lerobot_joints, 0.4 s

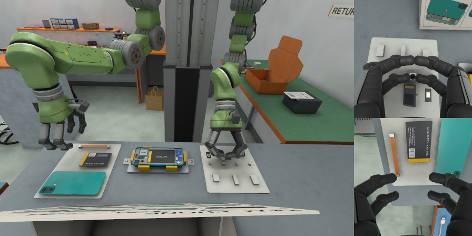R joints 26 -11 77 42 127 138 101, 473 -390 83, 0 0 -100, 100 0 0, 52, tips 18 -34 133, 18 34 133, -18 34 133, -18 -34 133. L joints -22 -41 66 79 142 81 -89, 511 91 50, 61 2 -79, 3 -100 0, 0, tips 18 8 130, 18 -5 130, -18 -12 131, -18 12 131. Torso joints 741. Base. Camera 861 -71 440, -82 2 -57, 0 100 3
{"right_j1.pos": 26.1, "right_j2.pos": -11.3, "right_j3.pos": 77.2, "right_j4.pos": 41.9, "right_j5.pos": 127.4, "right_j6.pos": 138.2, "right_j7.pos": 101.4, "right_grip.pos": 41, "right_thumb_x.pos": 18.4, "right_thumb_y.pos": -34.1, "right_thumb_z.pos": 133.4, "right_index_x.pos": 18.4, "right_index_y.pos": 34.2, "right_index_z.pos": 132.9, "right_middle_x.pos": -18.4, "right_middle_y.pos": 34.2, "right_middle_z.pos": 132.9, "right_ring_x.pos": -18.4, "right_ring_y.pos": -34.2, "right_ring_z.pos": 132.9, "left_j1.pos": -21.8, "left_j2.pos": -41.5, "left_j3.pos": 66.0, "left_j4.pos": 78.7, "left_j5.pos": 141.6, "left_j6.pos": 80.9, "left_j7.pos": -88.6, "left_grip.pos": 0, "left_thumb_x.pos": 18.4, "left_thumb_y.pos": 8.0, "left_thumb_z.pos": 130.3, "left_index_x.pos": 18.4, "left_index_y.pos": -4.6, "left_index_z.pos": 130.5, "left_middle_x.pos": -18.4, "left_middle_y.pos": -12.0, "left_middle_z.pos": 131.1, "left_ring_x.pos": -18.4, "left_ring_y.pos": 12.4, "left_ring_z.pos": 130.6, "t1.pos": 741.1, "forward.pos": 0.0, "left.pos": 0.0, "turn_left.pos": 0.0}

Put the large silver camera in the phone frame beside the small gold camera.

{"right_j1.pos": 26.1, "right_j2.pos": -11.3, "right_j3.pos": 77.2, "right_j4.pos": 41.9, "right_j5.pos": 127.4, "right_j6.pos": 138.2, "right_j7.pos": 101.4, "right_grip.pos": 42, "right_thumb_x.pos": 18.4, "right_thumb_y.pos": -34.6, "right_thumb_z.pos": 134.2, "right_index_x.pos": 18.4, "right_index_y.pos": 34.7, "right_index_z.pos": 133.1, "right_middle_x.pos": -18.4, "right_middle_y.pos": 34.7, "right_middle_z.pos": 133.1, "right_ring_x.pos": -18.4, "right_ring_y.pos": -34.7, "right_ring_z.pos": 133.1, "left_j1.pos": -31.7, "left_j2.pos": -34.6, "left_j3.pos": 65.9, "left_j4.pos": 73.4, "left_j5.pos": 134.7, "left_j6.pos": 85.8, "left_j7.pos": -81.5, "left_grip.pos": 0, "left_thumb_x.pos": 18.4, "left_thumb_y.pos": 6.1, "left_thumb_z.pos": 129.3, "left_index_x.pos": 18.4, "left_index_y.pos": -1.1, "left_index_z.pos": 128.7, "left_middle_x.pos": -18.4, "left_middle_y.pos": -7.2, "left_middle_z.pos": 128.9, "left_ring_x.pos": -18.4, "left_ring_y.pos": 8.5, "left_ring_z.pos": 128.6, "t1.pos": 741.1, "forward.pos": 0.0, "left.pos": 0.0, "turn_left.pos": 0.0}
